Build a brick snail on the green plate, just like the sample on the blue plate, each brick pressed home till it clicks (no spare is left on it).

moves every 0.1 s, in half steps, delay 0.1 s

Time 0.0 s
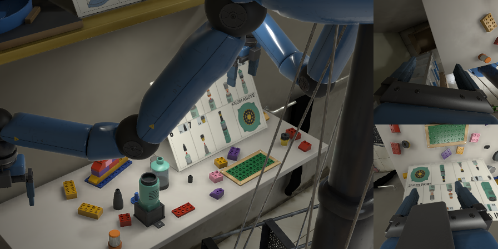C533 R551725665496600503431500428094e594687597 L400740525498600502598501522094e480678511

hold
R500504500 L500504500
R500516500e500516500 L500516500e500516500
R502532500e500534500 L500530500e500534500
R502544500e500542500 L502544500e500542500
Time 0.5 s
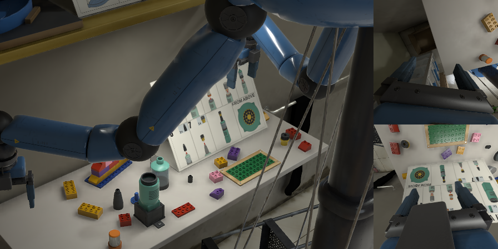C533 R551728665497600503431500428094e594688597 L401742525498600502598501522094e480679511

R500548500e502542498 L500550500e500540500
R500546500e500540498 L500546500e500540500
R500540500e500540500 L500538500e500540500
R500538500e500540500 L500538498e500540500
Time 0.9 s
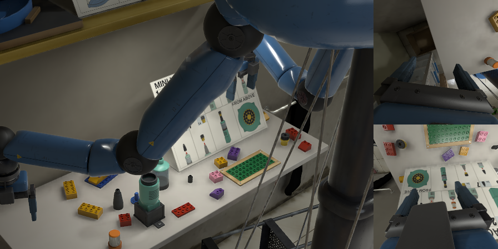C533 R551738665497600503431500428094e594697597 L400753525498600502598501522094e480688511

R500538500e500540500 L500538498e500540500
R500538500e500540500 L500538500e500540500
R500538500e500540500 L500538500e500540500
R500532500e500540502 L500532500e502540500
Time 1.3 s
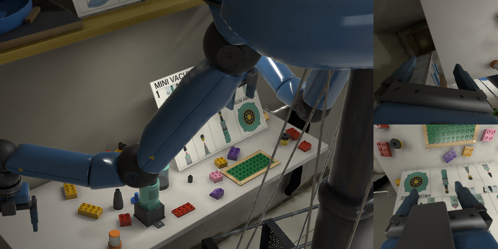C533 R551747665497600503431500428094e594706597 L400762525498600502598501522094e480697511

R500518500e498530502 L500518500e502532500
hold
hold
hold
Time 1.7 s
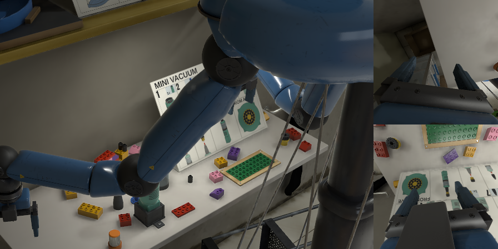C533 R551750665497600503431500428094e593713597 L400765525498600502598502522094e480704511

hold
hold
R511498505500500500460 L503500512502500500460
R525496511500500500460 L509500527506498501460
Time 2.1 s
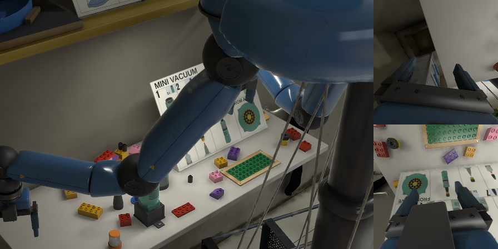C533 R551750665497600503431500428094e593712597 L400765525498600502598501522094e480703511

R549494521500500500460 L516502551510496503460
R568492531 L520502574517494504500
R577490542500500500462 L526502590519494504460
R578488554 L529502597521494504473
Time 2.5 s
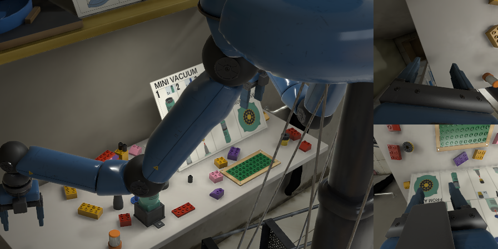C533 R563749670496600503431500428057e596712598 L404766538496599511597501525068e484705512

R568488567500500504500 L527502600521494506500
R553488579503502508500 L525502600521494506500
R536494589506502513500 L527504600521494506500
R520504592506502519500 L527504598519494504500
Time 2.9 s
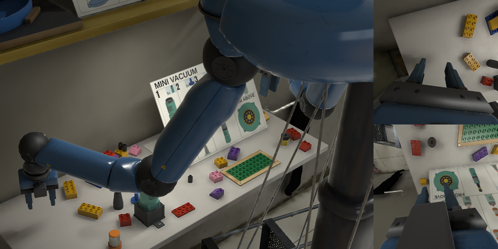C533 R577746686492600504431497428041e599710607 L411766560491596526595500530049e490708516

R510534577508502521500 L529504595510496503500
R504566558508502519500 L528508593
R500582536508504519500 L528510588
R496582521508504519500 L525512580
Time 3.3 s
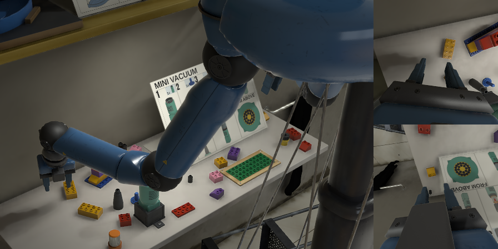C533 R580756702477597510430490429041e602706616 L418768581489594532595500532049e493708521

R497572508508502515500 L519518562
R496556502505502511500 L513522543
R498540498 L506520521
R498524498502500502500 L503518506
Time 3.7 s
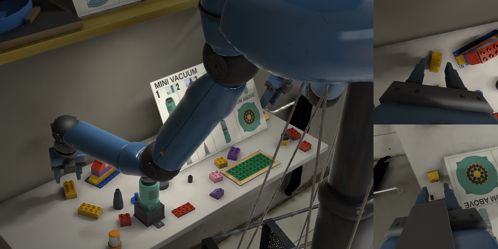C533 R580771704467593514430486430041e604706616 L422772594489594532595500532049e492706528

R500512498 L500512500
R500506498 L500506500
hold
hold
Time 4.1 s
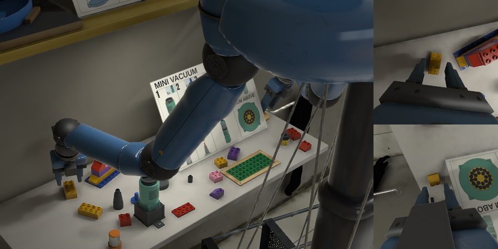C533 R580773703467593515430486429041e605706616 L422774594489594532595500532049e492706528

hold
R498524500
R496546498
R498540498
R500524500
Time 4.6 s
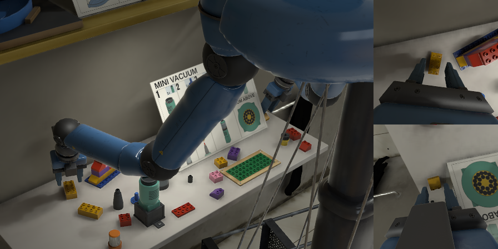C533 R579779703467593515431486429041e604706617 L422774594489594532595500532049e492706528

hold
R500502500
hold
hold
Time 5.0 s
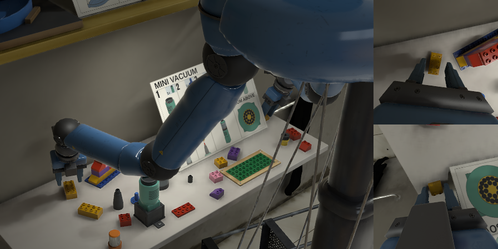C533 R579782703467593515430486429041e604705618 L422774594489594532595500532049e492706528

R500500500500500500477
hold
hold
hold
hold
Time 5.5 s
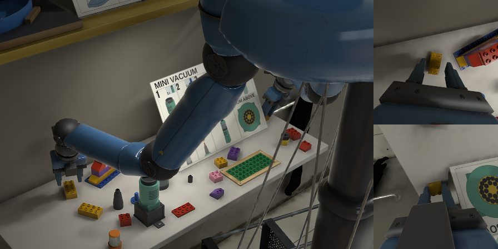C533 R579782704467593515430486429030e604705618 L422774594489594532595500532049e492706528

hold
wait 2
R502486500500498500500
R504470496500496500500
R516456484500484500500
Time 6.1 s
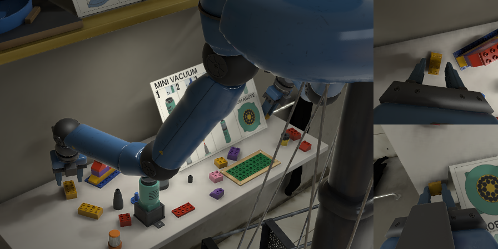C533 R579780703466593515431486429030e604705618 L422774594489594532595500532049e492706528

R533448470500472500500
R550458456498466500500
R561472449498464500500
R566486444498462500500
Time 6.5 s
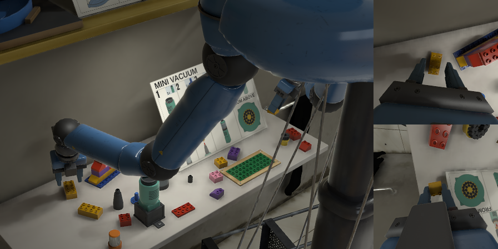C533 R587770696464593507448486416030e607708613 L422774594489594532595500532049e492706528

R568492444500462500500
R566496442500464500500
R564500439498464500500
R559500435498462500500
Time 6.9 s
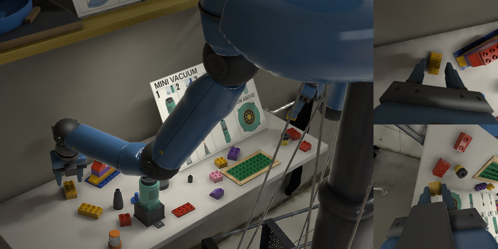C533 R602769683463593497473486405030e611710606 L422774594489594532595500532049e492706528

R548500428500462500500
R526500421500464498500
R499500418498464498500
R470498425498464500500
